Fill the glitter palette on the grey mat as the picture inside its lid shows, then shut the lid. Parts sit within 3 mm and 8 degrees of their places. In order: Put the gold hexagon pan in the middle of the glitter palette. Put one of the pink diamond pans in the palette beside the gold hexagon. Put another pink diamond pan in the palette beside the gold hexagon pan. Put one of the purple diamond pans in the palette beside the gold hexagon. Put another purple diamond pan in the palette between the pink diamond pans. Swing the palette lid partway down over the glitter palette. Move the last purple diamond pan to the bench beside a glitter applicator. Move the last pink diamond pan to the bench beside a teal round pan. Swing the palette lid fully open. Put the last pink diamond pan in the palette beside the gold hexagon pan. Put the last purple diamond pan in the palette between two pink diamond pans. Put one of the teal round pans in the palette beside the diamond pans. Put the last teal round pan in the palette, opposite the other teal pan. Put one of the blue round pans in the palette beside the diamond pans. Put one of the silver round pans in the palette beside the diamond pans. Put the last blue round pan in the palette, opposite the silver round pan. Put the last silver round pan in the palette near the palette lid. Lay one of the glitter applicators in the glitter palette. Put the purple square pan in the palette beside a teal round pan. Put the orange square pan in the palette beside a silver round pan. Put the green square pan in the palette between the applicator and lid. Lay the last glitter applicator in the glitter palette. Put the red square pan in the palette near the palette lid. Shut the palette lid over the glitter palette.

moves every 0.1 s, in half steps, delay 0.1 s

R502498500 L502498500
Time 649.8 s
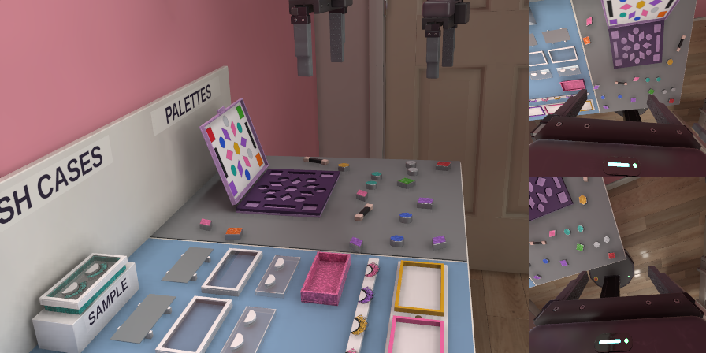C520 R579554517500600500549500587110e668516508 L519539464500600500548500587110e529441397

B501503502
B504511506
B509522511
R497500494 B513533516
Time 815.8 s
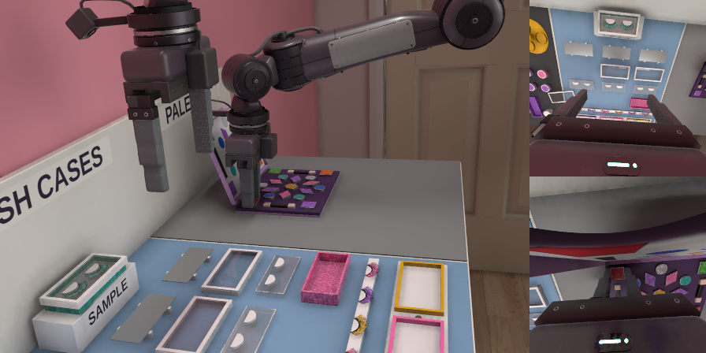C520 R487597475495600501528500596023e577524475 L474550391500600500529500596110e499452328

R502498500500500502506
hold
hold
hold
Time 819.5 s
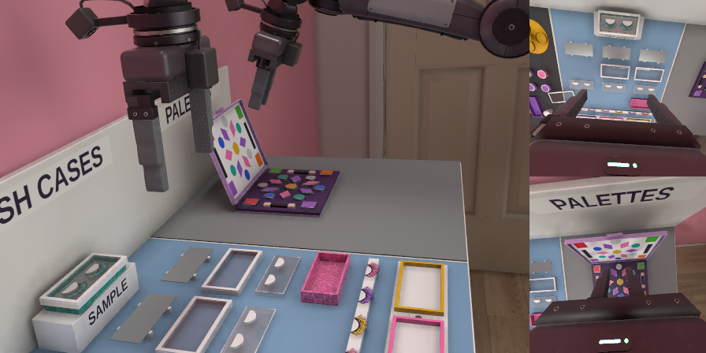C520 R489557495467594509528500596029e591528468 L474550391500600500529500596110e499452328

R415484529
R433492525
R463496513
R491498505
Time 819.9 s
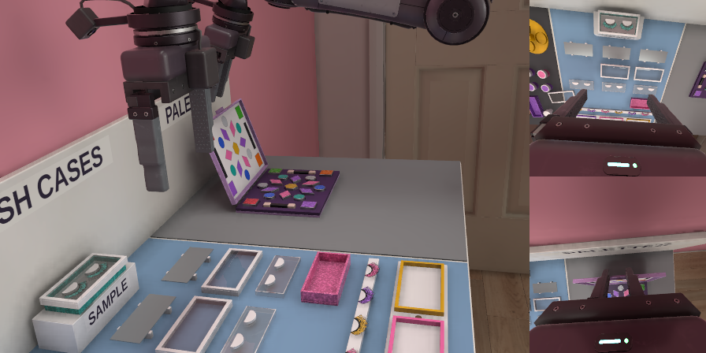C520 R471555500468594509528500596029e574522476 L474550391500600500529500596110e499452328

hold
hold
hold
hold
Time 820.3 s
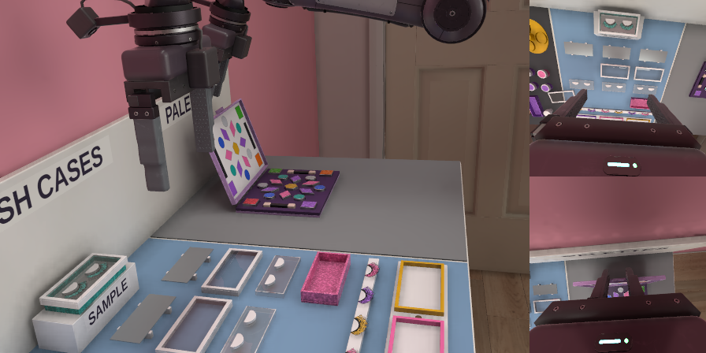C520 R471555501467594510528500596029e573522477 L475550391500600500528500596110e499452328

R502500500
R502500498
hold
hold
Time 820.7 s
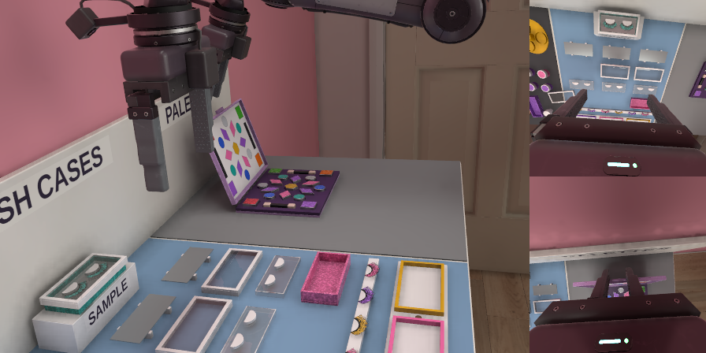C520 R470555500467594510528500596029e573522478 L474550391500600500529500596110e499452328

hold
R492512503
R485526506
R489538506
R498542502
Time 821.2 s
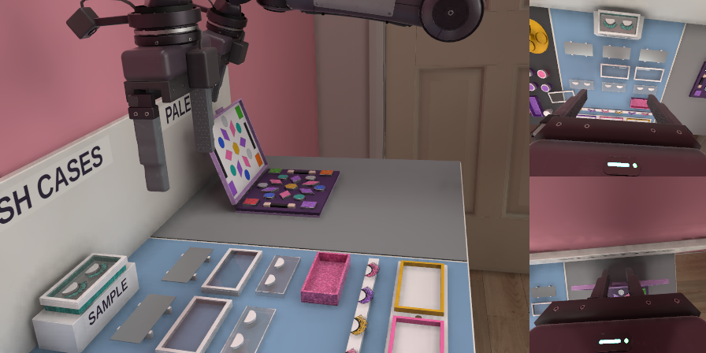C520 R469558501468594510528500596029e572521480 L474550391500600500528500596110e499452328

R518532496
R535516489
R547498486
R556492482
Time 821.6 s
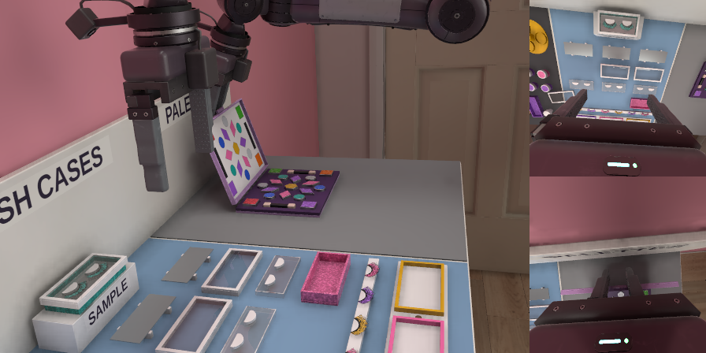C520 R471565501467594510529500596029e576522481 L474550391500600500529500596110e499452328

R566494479
R572498478
R576504478
R576512478
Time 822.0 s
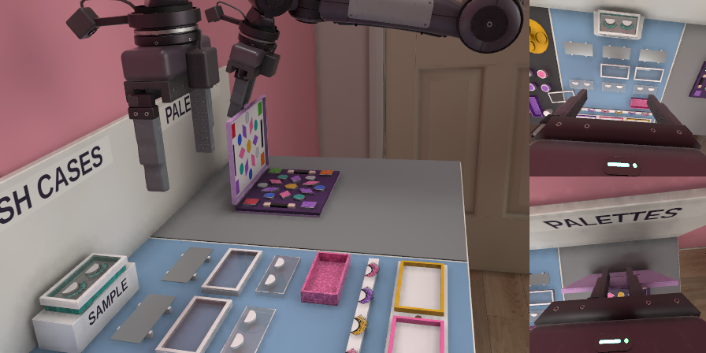C520 R484563497467594510528500596029e587526475 L474550391500600500528500596110e499452328

R574520478
R572528478e568500507
R566538481
R560548484
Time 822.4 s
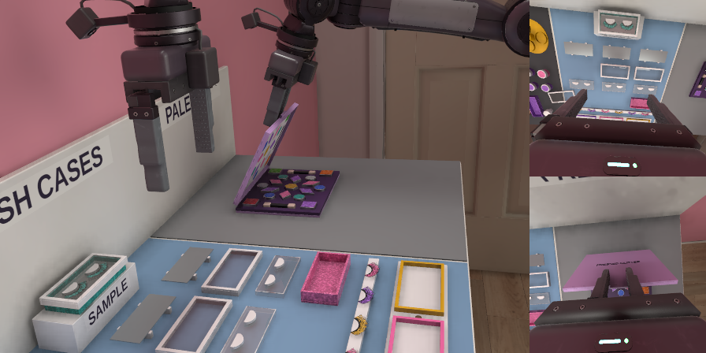C520 R500567492467594510528500596029e603528473 L474550391500600500528500596110e499452328

R553554487
R545560488
R537566489
R529568492
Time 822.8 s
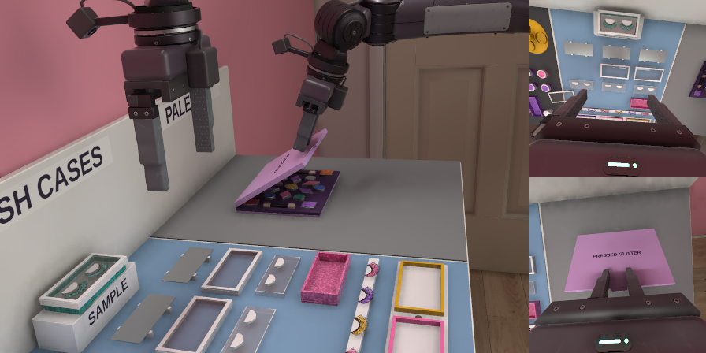C520 R511579488467594510528500596029e618524482 L474550391500600500529500596110e499452328

R520558495
R512544496
R506528497
R504520499
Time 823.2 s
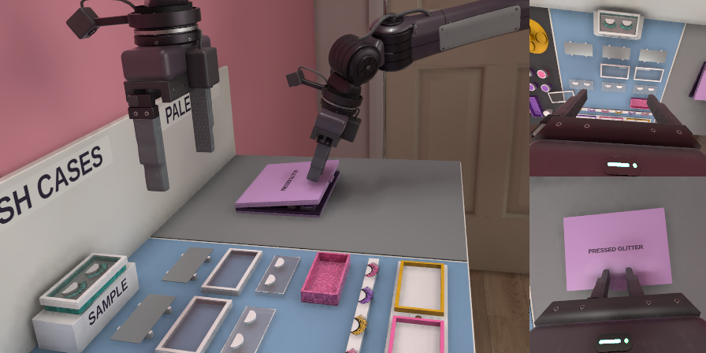C520 R516592487467594510528500596029e621521489 L474550391500600500528500596110e499452328

R504518499
R502520500
R502516500
hold
